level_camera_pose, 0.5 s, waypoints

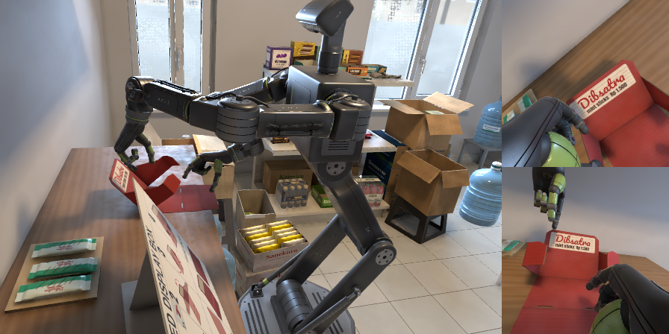R -134 546 1049, -40 79 -46, -92 -37 15, 57, tips 15 -2 124, 15 95 125, 6 44 74, -10 41 66, -21 40 59. L -282 441 941, 40 91 14, 89 -42 17, 23, tips 15 -20 124, 15 -74 125, 6 -43 73, -10 -39 65, -21 -39 59. Base. Camera 597, 3 42 91, 100 -7 0
R467636512460579454408463515057t500500500i500500500m500500500r500500500l500500500 L429610485540591514589458517023t500500500i500500500m500500500r500500500l500500500 B500500500

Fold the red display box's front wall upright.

R464635509457579456412454504064t500496500i500505500 L422609484528595516593469520025i500499500m500499501r500499501
